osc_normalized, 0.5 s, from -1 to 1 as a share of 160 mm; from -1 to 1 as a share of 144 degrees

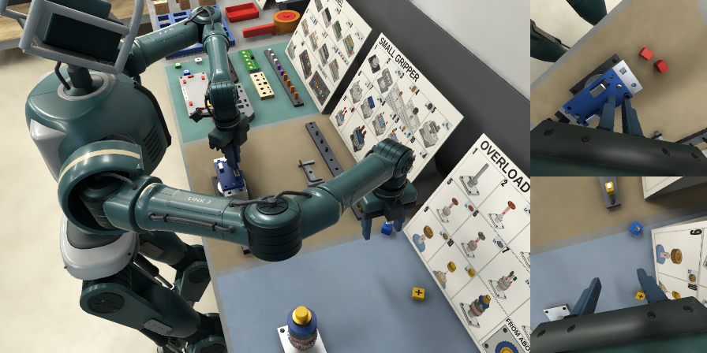R 568 -283 108, 0 -1 -100, 100 0 0, 63. L 310 72 87, 0 -1 -100, 75 66 0, 13. Base. Camera 201 -889 938, 14 71 -69, 96 -26 -7

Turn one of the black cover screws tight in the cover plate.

[0.000, 0.000, 0.000, 0.000, 0.000, 0.000, -0.14, 0.009, 0.034, -0.004, 0.000, 0.000, 0.389, 0.76, 0.000, 0.000, 0.000]
